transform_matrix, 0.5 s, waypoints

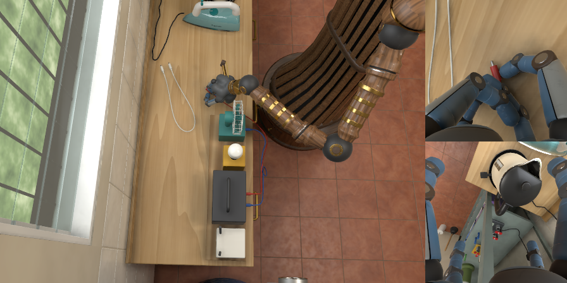R 333 -510 345, 5 0 -100, 75 -66 4, 195, tips 0 -110 179, 109 0 179, 0 109 179, -109 0 179. L 672 -13 4, 41 -47 -78, -75 -67 0, 23, tips 0 22 163, -26 0 111, 0 -21 163, 16 0 142. Base. Camera 961 670 1560, -13 -28 -95, -92 39 1
right matrix: 0.660 0.749 0.054 0.333 0.750 -0.661 0.003 -0.510 0.038 0.038 -0.999 0.345; gripper: 0.195; thumb: 0.000 -0.110 0.179; index: 0.109 0.000 0.179; middle: 0.000 0.109 0.179; ring: -0.109 0.000 0.179
left matrix: 0.521 -0.746 0.415 0.672 -0.580 -0.666 -0.469 -0.013 0.626 0.004 -0.780 0.004; gripper: 0.023; thumb: 0.000 0.022 0.163; index: -0.026 0.000 0.111; middle: 0.000 -0.021 0.163; ring: 0.016 0.000 0.142
base: 0.000 0.000 0.000

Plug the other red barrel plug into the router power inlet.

right matrix: 0.660 0.749 0.055 0.333 0.750 -0.661 0.003 -0.509 0.039 0.039 -0.999 0.345
left matrix: 0.514 -0.752 0.413 0.672 -0.584 -0.659 -0.473 -0.013 0.628 0.002 -0.779 0.005; gripper: 0.005; thumb: 0.000 0.009 0.163; index: -0.026 0.000 0.114; middle: 0.000 -0.012 0.159; ring: 0.023 0.000 0.134
base: 0.001 0.001 0.000
